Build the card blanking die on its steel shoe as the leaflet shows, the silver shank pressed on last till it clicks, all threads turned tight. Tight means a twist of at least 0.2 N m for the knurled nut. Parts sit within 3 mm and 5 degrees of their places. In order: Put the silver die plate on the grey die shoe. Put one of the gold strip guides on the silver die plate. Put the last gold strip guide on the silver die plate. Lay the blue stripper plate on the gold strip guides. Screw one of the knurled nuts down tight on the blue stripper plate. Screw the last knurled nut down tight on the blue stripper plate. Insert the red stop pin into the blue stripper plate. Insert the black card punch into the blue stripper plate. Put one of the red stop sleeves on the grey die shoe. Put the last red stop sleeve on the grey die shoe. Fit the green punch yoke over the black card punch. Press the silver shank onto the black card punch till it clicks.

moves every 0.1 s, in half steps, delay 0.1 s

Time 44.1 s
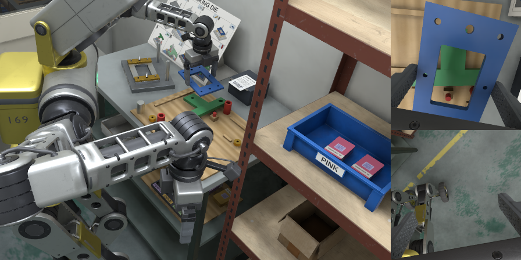C540 R509670386500600500517500401110e447615349 L524715580506600506586492550100e454654595

L418490566499508504500
L418490566499508504500
L418490566498508502500
L418490566498508502500
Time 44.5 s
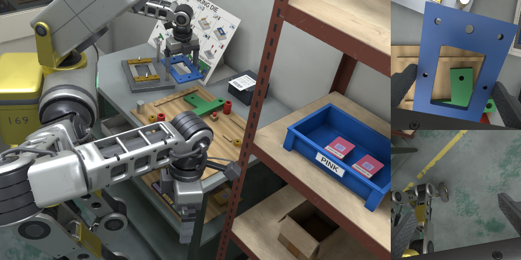C540 R509670386500600500517500401110e447615349 L506713594504600504590495544100e434652599

L418490566499508504500
L419490564499508504500
L419492564498508502500
L421498562498508502500
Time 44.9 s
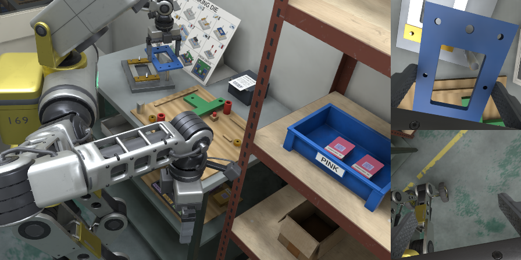C540 R509670386500600500517500401110e447615349 L488712609502600502592497538100e418650598

L427508559498508502500
L438522551498506502500
L448534541498504502500
L466540526500504502500
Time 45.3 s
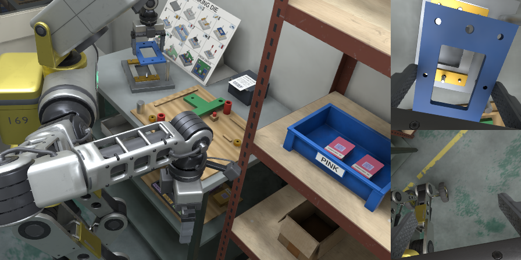C540 R509670386500600500517500401110e447615349 L473716621501600500594499533100e407648596

L484540513
L494534503
L500524500
hold
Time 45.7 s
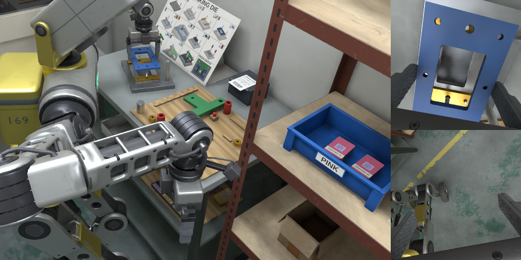C540 R509670386500600500517500401110e447615349 L470725624501600500595499532100e406648595

L500498498
hold
hold
L500504500
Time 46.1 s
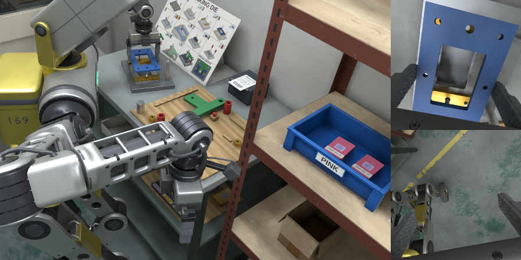C540 R509670386500600500517500401110e447615349 L470726624501600500595499532100e407648596

L500512500
L500512500500500502500
L500510498
L500508498
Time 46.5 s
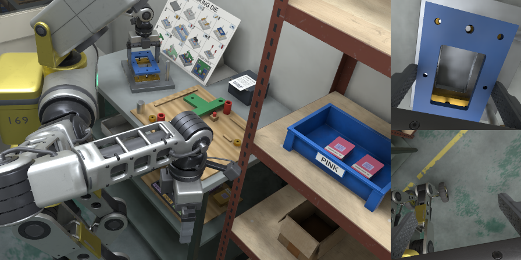C540 R509670386500600500517500401110e447615349 L470729624500600500595500532100e408648596

L500508500
L500512500
L500518498
L500516498
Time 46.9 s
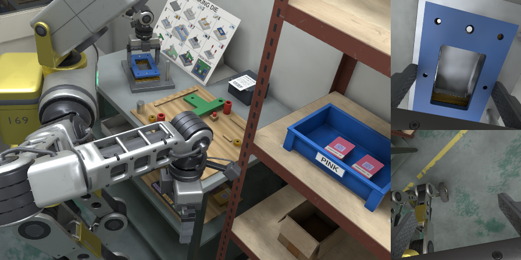C540 R509670386500600500517500401110e447615349 L470733624500600500595500532100e410649596

L500512500
hold
hold
hold
L500502500500500500510
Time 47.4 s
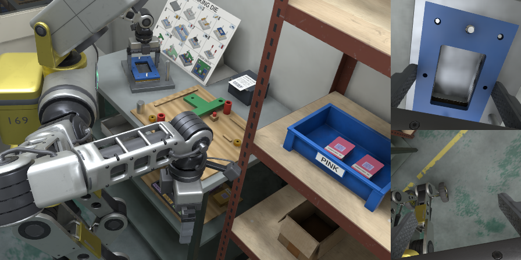C540 R509670386500600500517500401110e447615349 L470736624500600500595500532100e411649597

L500502500500500500508
hold
hold
hold
hold
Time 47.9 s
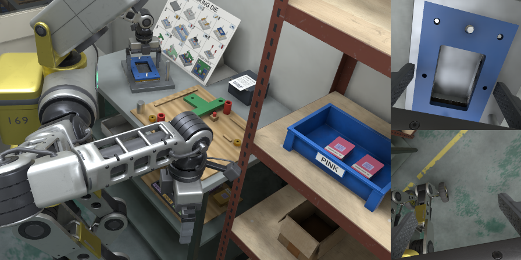C540 R509670386500600500517500401110e447615349 L470736624500600500595500532108e411649597

hold
hold
L498502500
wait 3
L502478488500498500497
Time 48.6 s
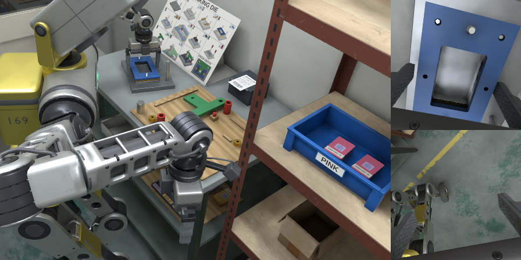C540 R509670386500600500517500401110e447615349 L470736624500600500595500532108e411649597

L507460468
L514462437500498500490
L519478410500496500480
L521490395e492502499
